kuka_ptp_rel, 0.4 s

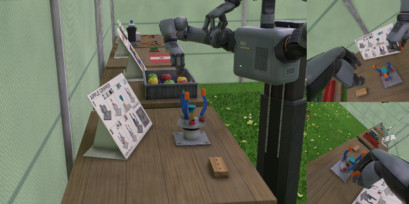R joints 29 90 -9 134 118 -67 -16, 429 -177 1143, -4 3 -100, 35 94 1, 10, tips 16 31 123, 24 57 125, 6 57 124, -14 43 56. L joints 135 80 -91 114 -69 72 -137, 416 49 1323, 1 0 -100, -94 35 -1, 32, tips 17 -22 123, 26 -71 124, 6 -71 124, -13 -40 67. Torso joints 703. Base. Camera 1452 1181 1510, -52 -80 -29, -84 55 -2

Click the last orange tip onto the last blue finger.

R: PTP_REL {A1 17.72, A2 -18.79, A3 -16.98, A4 -6.36, A5 -10.69, A6 -6.69, A7 3.13}
R: GRIP(0.1)
R: SET_thumb({thumb_x 1.1, thumb_y 0.9, thumb_z -0.6})
L: PTP_REL {A1 0.88, A2 -0.11, A3 -0.50, A4 0.19, A5 0.26, A6 -0.02, A7 0.29}
